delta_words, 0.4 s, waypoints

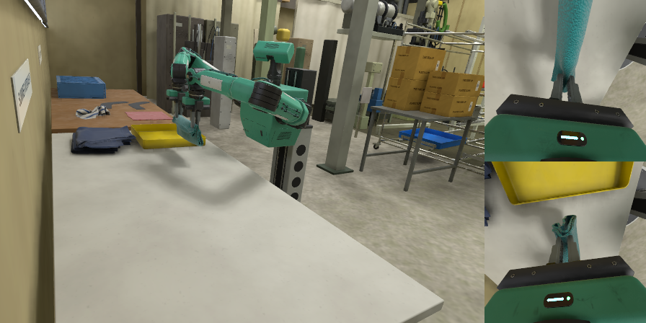R -285 325 1578, 1 100 -3, 86 1 51, 10. L -182 325 1404, -2 100 3, 86 0 51, 11. Base. Camera 513, 3 32 95, 100 -9 0

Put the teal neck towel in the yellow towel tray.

R away 1 tipaway 0 close 4 L away 1 tipaway 0 close 5 B488387498
